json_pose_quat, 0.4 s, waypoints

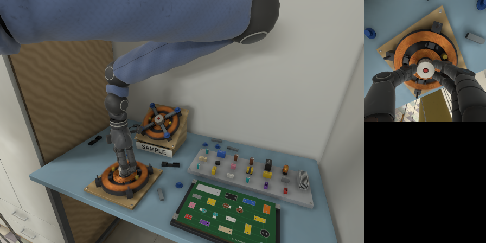R 515 -162 69, -1 0 -100, -40 -91 0, 32, tips 0 -29 176, 15 25 178, -15 26 178. Base. Camera 87 -697 583, 76 48 -44, 54 -84 1
{"arm": {"position": [0.515, -0.162, 0.069], "rotation": [0.001, 0.978, -0.206, -0.005], "gripper": 0.032, "thumb": [0.000, -0.029, 0.176], "index": [0.015, 0.025, 0.178], "middle": [-0.015, 0.026, 0.178]}, "base": [0.000, 0.000, 0.000]}

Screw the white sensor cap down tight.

{"arm": {"position": [0.515, -0.163, 0.069], "rotation": [-0.001, 0.829, -0.559, -0.002], "gripper": 0.017, "thumb": [0.000, -0.014, 0.171], "index": [0.015, 0.014, 0.175], "middle": [-0.015, 0.015, 0.175]}}
